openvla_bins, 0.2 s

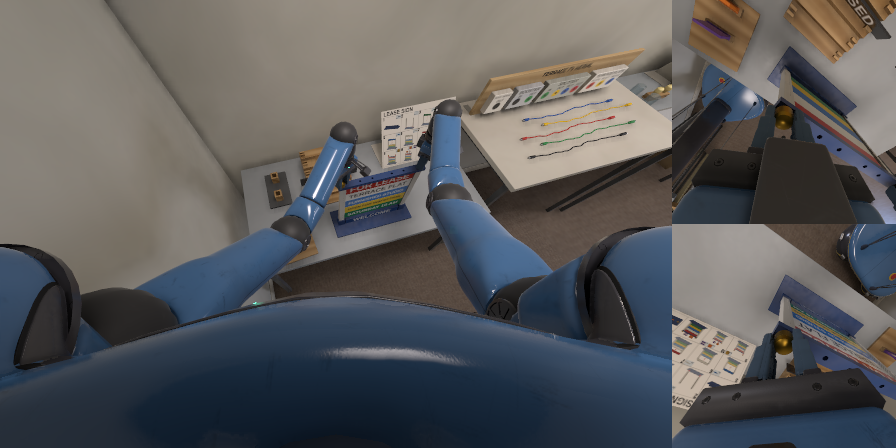R 336 -236 874, 1 43 90, -55 75 -36, 26. L 22 -152 834, 0 43 90, 73 -62 30, 26. Base. Camera 1039, 0 -43 -90

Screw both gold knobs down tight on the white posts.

129 128 128 128 167 210 0 128 128 128 128 168 208 0 128 128 128
